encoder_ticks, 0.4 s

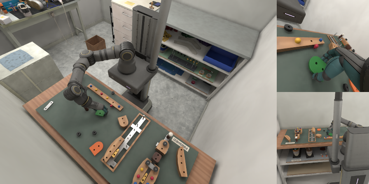R joints 47 96 99 92 -60 87 -68, 447 111 30, -4 0 -100, -41 91 2, 48, tips 13 7 104, 17 68 105, 3 68 105. Torso joints 524. Base. Camera 629 472 773, -49 -29 -82, -59 80 7
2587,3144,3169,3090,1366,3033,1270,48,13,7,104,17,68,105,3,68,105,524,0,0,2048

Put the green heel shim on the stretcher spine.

2525,3086,3226,3128,1385,2979,1445,34,13,18,104,17,61,104,3,65,105,525,0,0,2048
